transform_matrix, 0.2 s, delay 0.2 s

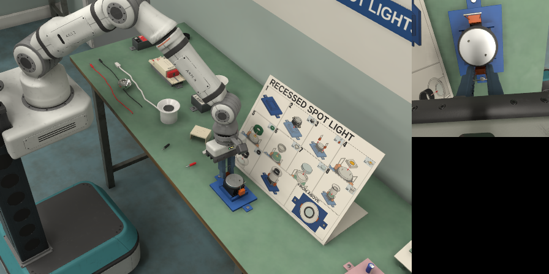R 348 -569 53, -2 -13 -99, -99 10 0, 18. Camera -342 -1278 1086, 48 56 -67, 78 -62 4
matrix: -0.103 -0.995 -0.018 0.348 -0.986 0.104 -0.132 -0.569 0.133 0.004 -0.991 0.053; gripper: 0.018

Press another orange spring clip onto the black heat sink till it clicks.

matrix: -0.103 -0.994 -0.018 0.347 -0.986 0.105 -0.133 -0.568 0.134 0.004 -0.991 0.047; gripper: 0.033
